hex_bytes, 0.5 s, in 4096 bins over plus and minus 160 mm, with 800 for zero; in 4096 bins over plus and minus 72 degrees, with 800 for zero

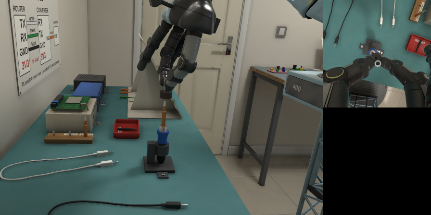R 23 122 578, -29 96 -3, -37 -8 93, 5, tips 0 -15 176, 30 95 177, 0 14 178, -30 95 177. Camera 1186, 2 31 95, 100 -6 0

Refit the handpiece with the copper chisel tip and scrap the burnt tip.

8197DA7FE800800800FFF800800800800800800800800800800800800
